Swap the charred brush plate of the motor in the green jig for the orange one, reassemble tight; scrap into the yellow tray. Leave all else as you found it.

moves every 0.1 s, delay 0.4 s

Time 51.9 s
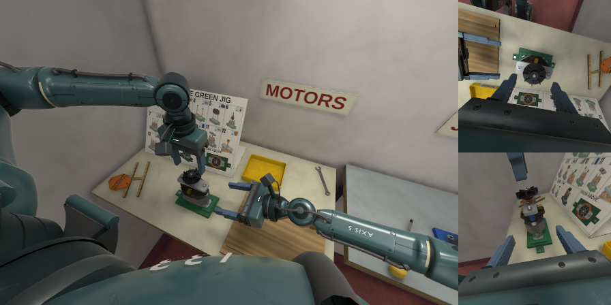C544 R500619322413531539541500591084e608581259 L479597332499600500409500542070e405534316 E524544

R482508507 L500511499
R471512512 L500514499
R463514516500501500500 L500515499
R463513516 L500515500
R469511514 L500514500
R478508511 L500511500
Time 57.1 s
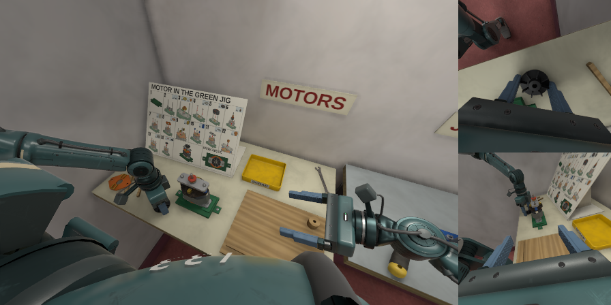C544 R542600301414531540542500591092e632569222 L448642329499600500442499582055e391547301 E524544

R503498499
R500500500
hold
hold
L500501500
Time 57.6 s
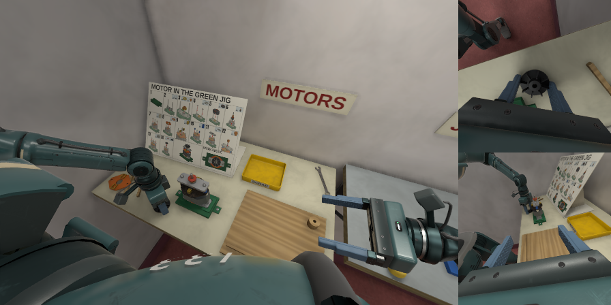C544 R554594294414531540542500591092e635561206 L448642328499600500442499582055e391547301 E524544

L500500500500500500515
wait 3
L500498501
L500490501500503499500
L501480500500509499460
L504469500500526500460
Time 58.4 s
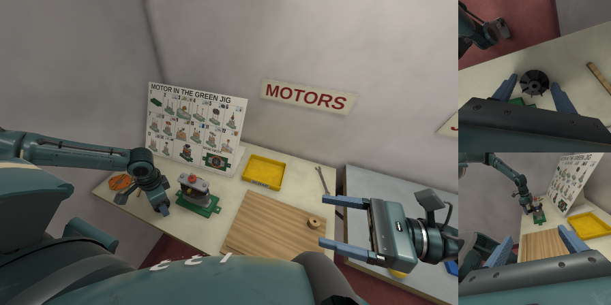C544 R555594294414531540542500591092e635561206 L448642328499600500442499582069e391547301 E524544

L508462500500544500460
L513460500499553500460
L516461500500555500500
L519461500500555500500
L520461500500555500500
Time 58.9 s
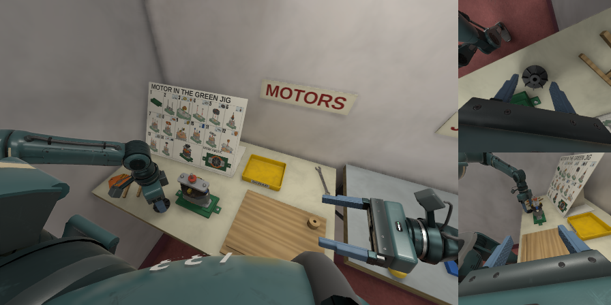C544 R555594294414531540542500591092e635561206 L449634329500600501458499591059e389546297 E524544

L523464500500555500500e511491517
Re500499500 L527468500500555500500e515488522
L533476500499554500500e522487529
L538484500499555500500e528489533
L541492500500555499500e533489533
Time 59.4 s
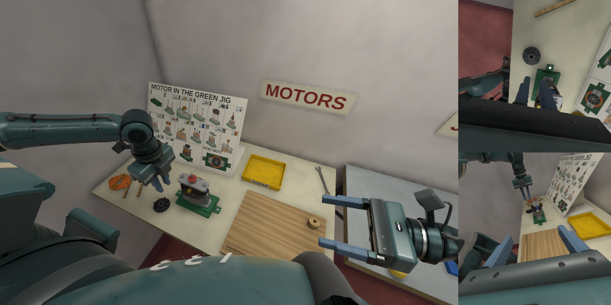C544 R554594294414531540542500591092e635561206 L457614328500600501545499589020e390544299 E524544

L541498500500555499500e535490531
L534506500500554499500e532495525
L525515500500551499500e525501518
L513520500500540499500
L504519500500526499500
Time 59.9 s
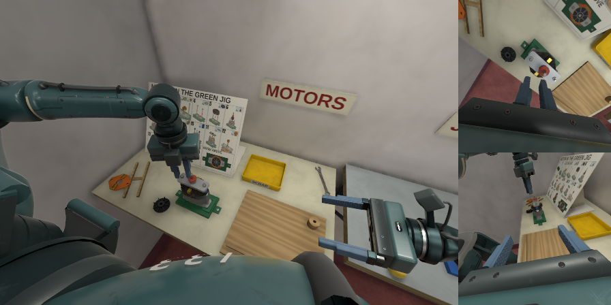C544 R554594294414531540542500591092e635561206 L476600328500600500600500496019e403537314 E524544

L500512500500513500500
hold
hold
hold
hold
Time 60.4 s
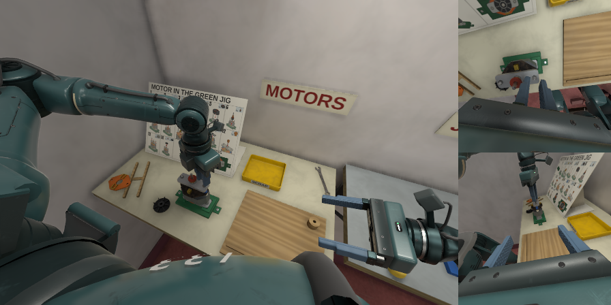C544 R555594294414531540542500591092e635561206 L488607328500600500566500425019e414538323 E524544

L500501500500494500500
L500504500500487500500
L500507500500479500500
L500508500500474500500
L500506500500477500500
L500504500500483500481
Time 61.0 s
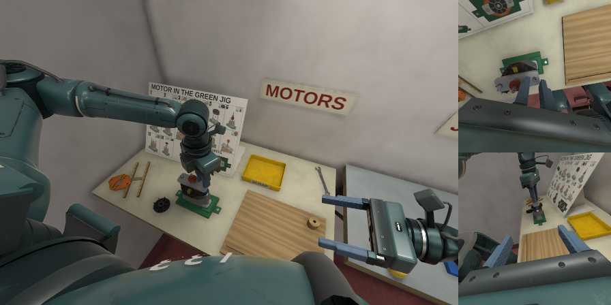C544 R554594294414531540542500591092e635561206 L488609328500600500566500425019e414538323 E524544

L500503500500491500500
hold
hold
L500501500500497500500
L500501500500478500500e500498500
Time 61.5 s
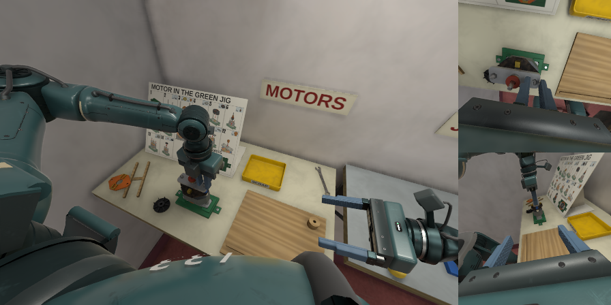C544 R554594294414531540542500591092e635561206 L488612328500600500590500456014e414540323 E524544

L500501500500457500500
L500501500500447501500
L500501500500445501500
L500501500500446501500e502499501
L500500500500446501500
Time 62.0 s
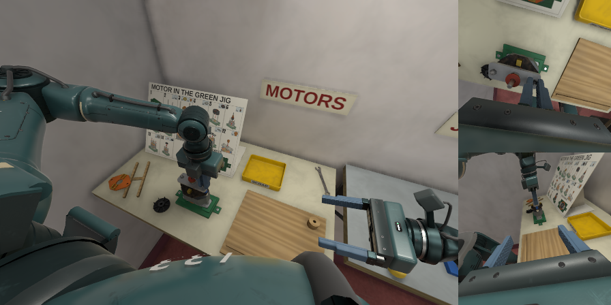C544 R554594294414531540542500591092e635561206 L488612328500600500596500471009e414540323 E524544

L500501500500445501500
L500501500500445501500
L500501500500446501500e499501500
L500500500500446501500
L500500500500445501500
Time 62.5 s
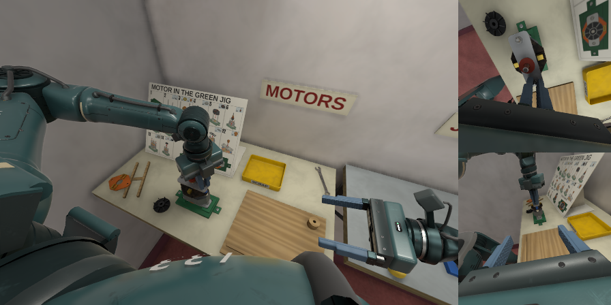C544 R555594294414531540542500591092e635561206 L488612328500600500582500557009e414541323 E524544

L500500500500446501500e501500501
L500500500500446500500
L500501500500446500500
Re500502500 L500501500500446501500e500501500
L500500500500446501500
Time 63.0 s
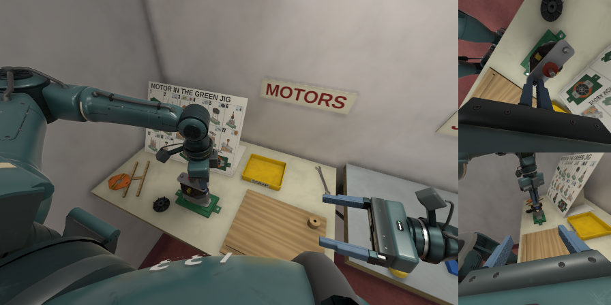C544 R555593294414531540542500591092e635561206 L488611328500600500485500599009e414541323 E524544

L500501500500445501500
L500501500501445500500
L500501500501446501500e500500501
L500500500500446501500
L500500500500445500500
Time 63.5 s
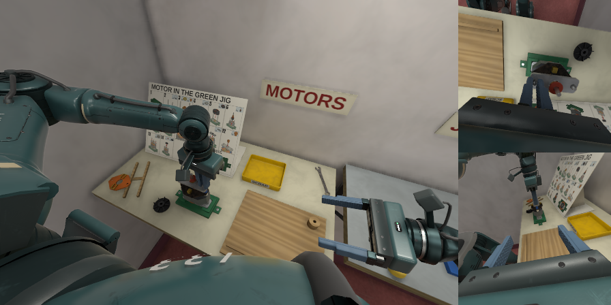C544 R554594294414531540542500591092e635561206 L488612328500600499408500540009e414542323 E524544

L500500500500446500500e499500500
L500500500500446501500
L500501500500449501500
L500501500500468500500
L500501500500488500500
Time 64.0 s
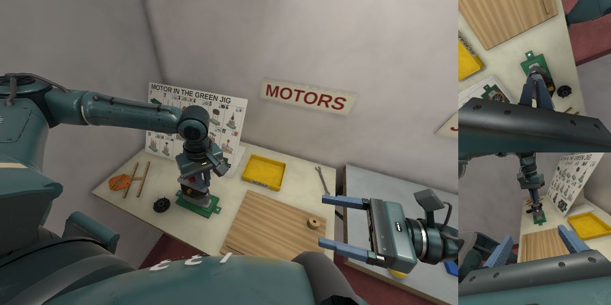C544 R555594294414531540542500591092e635561206 L488612328500600500418500443009e413544323 E524544

hold
hold
L500501500500501500510
L500501500500501500508
hold
